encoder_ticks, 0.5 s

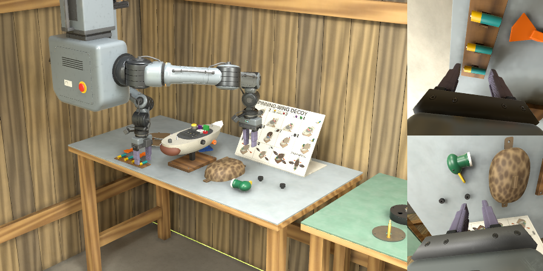R joints 86 50 -104 76 -74 2 117, 537 -400 982, 0 0 -100, 1 100 0, 33. L joints 66 25 -109 100 -65 -27 75, 344 101 830, 0 0 -100, 100 3 0, 65. Torso joints 768. Base. Camera -1512 -1988 1941, 70 63 -34, 67 -74 -1
3031,2620,868,2913,1211,2068,3374,33,2796,2333,811,3191,1311,1744,2898,65,768,0,0,2048

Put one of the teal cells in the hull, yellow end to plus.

3031,2620,868,2913,1211,2068,3374,33,2796,2333,811,3190,1311,1744,2898,38,768,0,0,2048
